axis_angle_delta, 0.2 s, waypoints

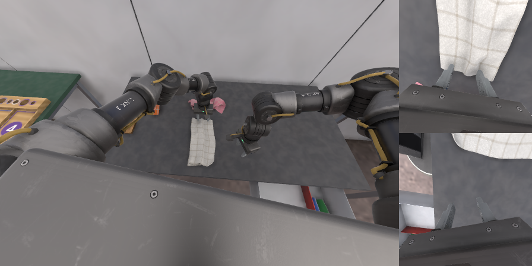R 410 -132 917, 0 0 -100, 87 50 0, 51. L 612 96 831, 0 -1 -100, -14 99 -1, 52. Base. Head 12 60. Camera 115 14 1524, 49 10 -87, 21 -98 0

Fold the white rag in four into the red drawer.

right position: -0.6 2.1 -0.5; rotation: 0.00 0.00 1.00 9.6
left position: 0.1 -0.5 0.0; gripper: 5.0
base: 0.0 0.0 0.0
